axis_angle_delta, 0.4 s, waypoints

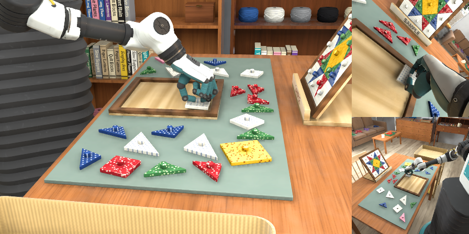R 370 -520 29, 0 0 -100, 91 -42 0, 3, tips 18 33 106, 18 57 108, 6 44 65, -10 42 58, -22 41 52. Base. Camera -15 -1432 414, 31 87 -39, 94 -34 -3

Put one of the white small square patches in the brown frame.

position: 0.1 -0.2 -0.9; rotation: -0.85 -0.53 0.05 0.1; gripper: 0.0; thumb: 0.0 0.1 -0.1; index: 0.1 -0.4 -0.2; middle: 0.0 0.0 0.0; ring: 0.0 0.0 0.0; little: 0.1 0.0 0.0
base: 0.0 0.0 0.0
